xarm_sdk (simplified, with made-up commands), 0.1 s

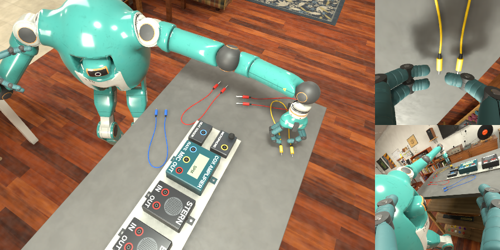R 300 -176 265, 0 99 -13, 92 -6 -40, 126, tips 0 -75 146, 12 74 147, -12 74 147. L 437 749 48, 14 -3 -99, 16 99 -1, 21, tips 0 19 130, 12 -19 130, -12 -19 130. Base. Camera 951 386 849, -59 0 -81, -2 100 1
right.set_servo_cartesian([300.4, -175.6, 264.8, -108.5, -65.2, 16.8])
right.set_gripper_position(850)
right.move_thumb(0.0, -74.9, 145.6)
right.move_index(11.5, 73.6, 146.7)
right.move_middle(-11.5, 73.6, 146.7)
left.set_servo_cartesian([437.1, 749.3, 48.3, -179.7, 8.0, 170.8])
left.set_gripper_position(139)
left.move_thumb(0.0, 19.1, 129.7)
left.move_index(11.5, -18.6, 130.3)
left.move_middle(-11.5, -18.6, 130.3)
base.move(0.0, 0.0, 0.0)

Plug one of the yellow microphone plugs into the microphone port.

right.set_servo_cartesian([300.4, -175.5, 264.8, -108.6, -65.2, 16.8])
left.set_servo_cartesian([436.2, 751.4, 34.2, -179.7, 8.0, 172.6])
left.set_gripper_position(142)
left.move_thumb(0.0, 19.3, 129.8)
left.move_index(11.5, -18.9, 130.4)
left.move_middle(-11.5, -18.9, 130.4)
base.move(0.1, -0.3, 0.0)
